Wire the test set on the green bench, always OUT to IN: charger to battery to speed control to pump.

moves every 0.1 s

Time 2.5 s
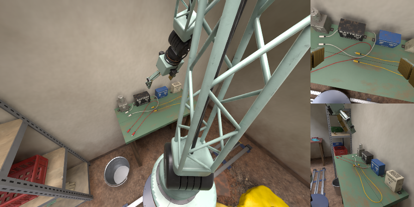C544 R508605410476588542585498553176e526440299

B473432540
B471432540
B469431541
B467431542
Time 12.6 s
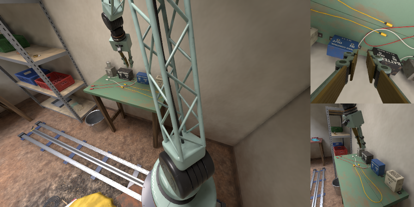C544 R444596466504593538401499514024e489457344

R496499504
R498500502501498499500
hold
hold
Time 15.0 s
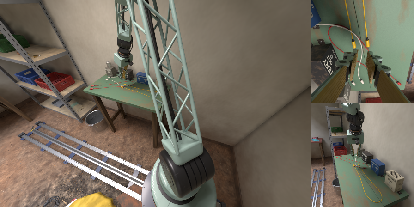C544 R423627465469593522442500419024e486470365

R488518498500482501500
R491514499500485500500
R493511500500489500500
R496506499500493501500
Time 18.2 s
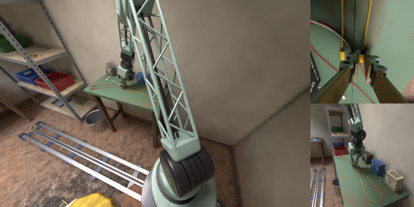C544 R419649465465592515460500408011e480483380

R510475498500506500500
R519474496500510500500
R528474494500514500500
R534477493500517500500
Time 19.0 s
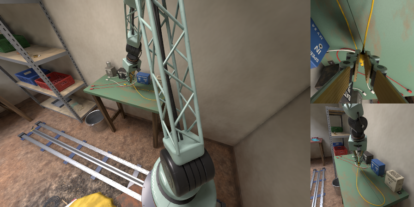C544 R443632460472592529427499432011e493466363

R538497492499520498500
R538498492499520498500
R536499492499518498500
R534501493500517499500
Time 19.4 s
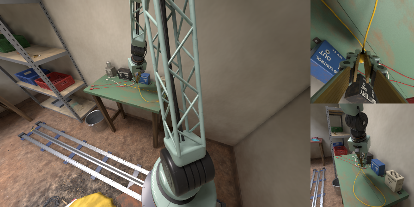C544 R458631457481592535411499455011e498462357

R531502494500516499500
R529502494499515498500
R528502494499514498500
R527503495499514499500
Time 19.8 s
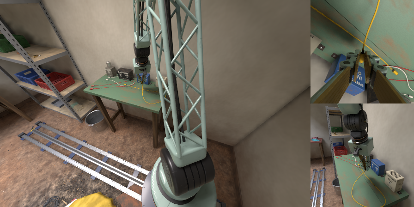C544 R471631454490592538403499476011e501459354

R526503495500514499500
R526503496500513499500
R527502495500514499500
R529504495500515499500
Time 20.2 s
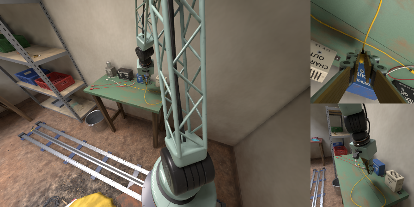C544 R482633451497592539400498495011e503459353

R529505495500515499500
R532506494499517498500
R535507493499518498500
R534509495500518499500
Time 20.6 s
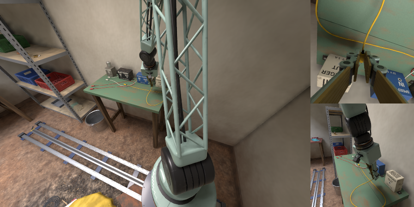C544 R495635449506592538402499519011e506459354

R532510498500516499500
R525511506500512499500
R518511513500507499500
R511511515500503499500
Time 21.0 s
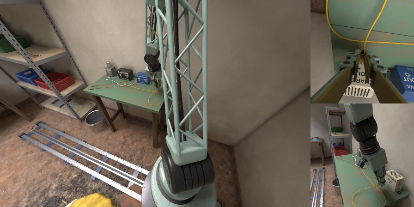C544 R506640451513592537406499535011e508461359

R506507514
R503503509
R501501505
hold
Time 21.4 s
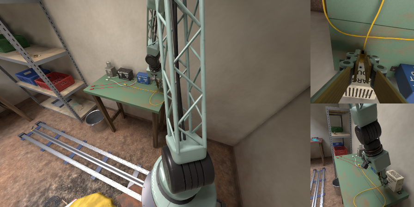C544 R508642455514592537407499536011e509464363

hold
R500500500
hold
hold
R501500502
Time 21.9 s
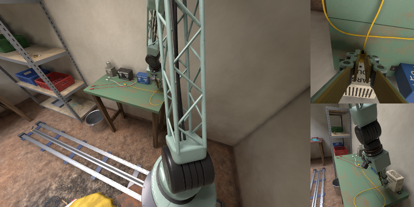C544 R508642455514592537407499536011e508464363

R502500504
R503500505
R502500505
R502499505
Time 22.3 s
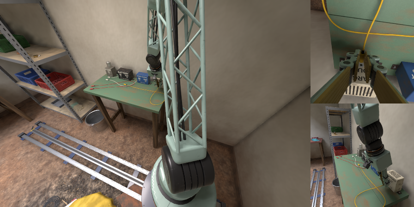C544 R509642457514592537407499536011e509464364

R502499505
R502499505
R501500506
R502500506
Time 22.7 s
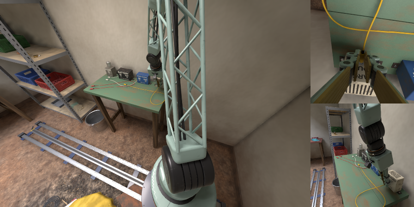C544 R510642458513592536407499536011e510465365

R503499507501501499500
R503499508
R503499509
R504499510
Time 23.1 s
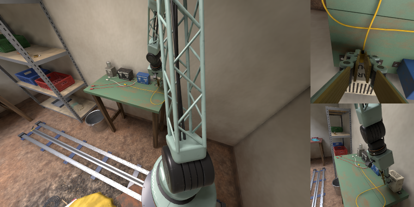C544 R510642460514592536407500537011e510465366

R504499510
hold
hold
R502499504
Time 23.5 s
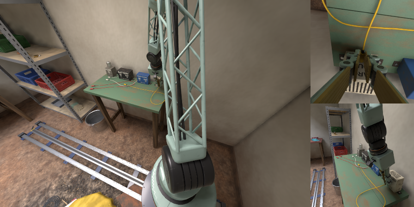C544 R510642461514593535407500537011e510466366

R500500501
R500500499
R500501498
hold
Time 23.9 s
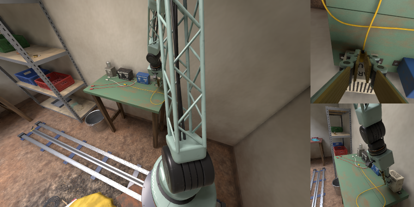C544 R510642460514592537407500537011e509465365

hold
R501500499499500500512
hold
hold
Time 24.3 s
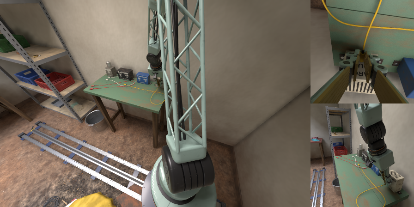C544 R510642460514592537407499536018e510465365

hold
R500499500
R499497499
R498492497
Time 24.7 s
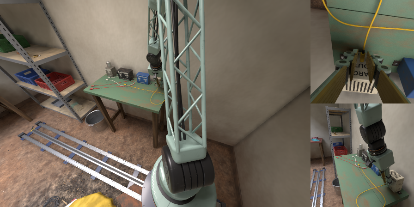C544 R510641460514592537407500536024e510465365

R496486495500499500500
R491481495500497500500
R485480496500493500500
R476484501499488500500
